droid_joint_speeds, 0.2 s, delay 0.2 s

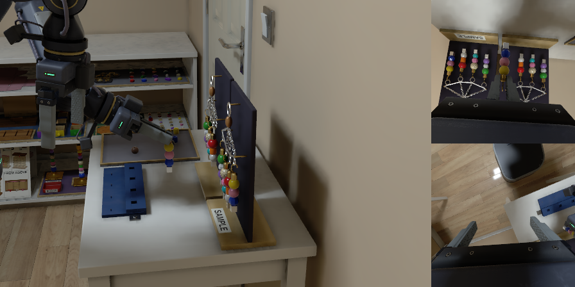R joints 1 7 -4 98 -19 80 18, 377 -312 268, -11 2 -99, 30 95 -2, 110. L joints -44 56 -2 99 -111 48 131, 560 -94 155, 86 0 -50, 0 100 0, 11. Torso joints 515. Base. Camera 486 -1196 594, 15 91 -38, 99 -16 0

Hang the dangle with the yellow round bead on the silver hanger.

[0.00, -0.01, 0.00, 0.00, 0.00, 0.00, 0.00, 0.00, 0.21, 0.10, -0.05, -0.37, 0.03, -0.25, -0.27, 1.00, 0.000, 0.000, 0.000, 0.00]
